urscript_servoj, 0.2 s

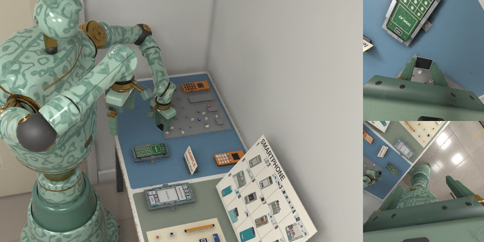R joints 138 36 -95 108 -92 123 -149, 347 -138 510, 0 0 -100, 0 -100 0, 110. L joints 38 64 -65 120 86 -97 -36, 329 308 65, -2 4 -100, -87 49 3, 41. Torso joints 391. Base. Camera 761 -1053 1465, -18 70 -69, 95 31 7
servoj([2.4103, 0.6268, -1.6557, 1.8814, -1.6144, 2.1463, -2.6026]) # right
rq_move(0) # right
servoj([0.6698, 1.1218, -1.1315, 2.0981, 1.4976, -1.6895, -0.6281]) # left
rq_move(160) # left
set_torso([0.391])
set_base([0.000, 0.000, 0.0000])

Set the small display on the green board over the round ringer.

servoj([0.7058, 0.9947, -1.1914, 2.1412, 1.5057, -1.8125, -0.6736]) # left
rq_move(168) # left
set_base([0.000, 0.000, -0.0003])
